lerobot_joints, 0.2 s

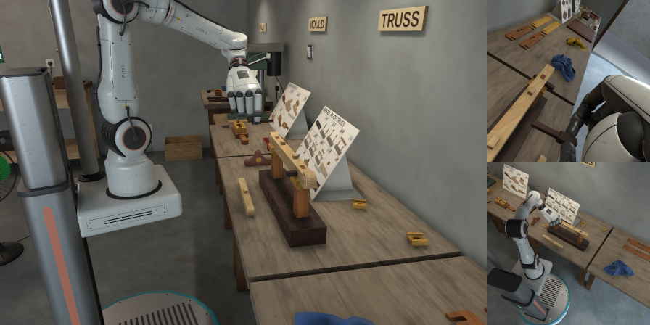R joints -15 -3 115 -70 106 97, 464 -43 299, 7 -8 -99, -28 -96 5, 0, tips 24 52 154, 26 82 156, 9 64 89, -14 61 79, -31 59 72. Torso joints 505. Base. Camera -18 -1046 592, 37 86 -36, 91 -41 -2
{"j1.pos": -15.3, "j2.pos": -2.8, "j3.pos": 115.3, "j4.pos": -69.6, "j5.pos": 106.2, "j6.pos": 97.4, "grip.pos": 0, "thumb_x.pos": 24.3, "thumb_y.pos": 51.9, "thumb_z.pos": 154.0, "index_x.pos": 26.1, "index_y.pos": 82.0, "index_z.pos": 155.9, "middle_x.pos": 9.2, "middle_y.pos": 64.0, "middle_z.pos": 88.7, "ring_x.pos": -14.2, "ring_y.pos": 61.0, "ring_z.pos": 79.3, "little_x.pos": -31.3, "little_y.pos": 59.4, "little_z.pos": 72.1, "t1.pos": 505.0, "forward.pos": 0.0, "left.pos": 0.0, "turn_left.pos": 0.0}

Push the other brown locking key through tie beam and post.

{"j1.pos": -21.3, "j2.pos": -1.0, "j3.pos": 117.2, "j4.pos": -66.4, "j5.pos": 106.4, "j6.pos": 104.0, "grip.pos": 0, "thumb_x.pos": 25.2, "thumb_y.pos": 58.4, "thumb_z.pos": 151.6, "index_x.pos": 27.1, "index_y.pos": 76.1, "index_z.pos": 153.2, "middle_x.pos": 9.2, "middle_y.pos": 64.0, "middle_z.pos": 88.6, "ring_x.pos": -14.4, "ring_y.pos": 61.4, "ring_z.pos": 78.9, "little_x.pos": -30.5, "little_y.pos": 59.0, "little_z.pos": 71.9, "t1.pos": 505.0, "forward.pos": 0.0, "left.pos": 0.2, "turn_left.pos": 0.0}
